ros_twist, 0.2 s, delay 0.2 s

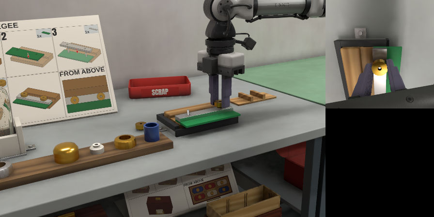R 613 197 860, 0 0 -100, -90 -43 0, 26. Base. Camera -200 514 1128, 93 -20 -31, -22 -97 -5

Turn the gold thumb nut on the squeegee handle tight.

twist: {linear: {x: 0.001, y: -0.004, z: 0.000}, angular: {x: 0.00, y: 0.00, z: -0.02}}
gripper: {position: 0.040}
cmd_vel: {linear: {x: 0.000, y: 0.000}, angular: {z: 0.00}}
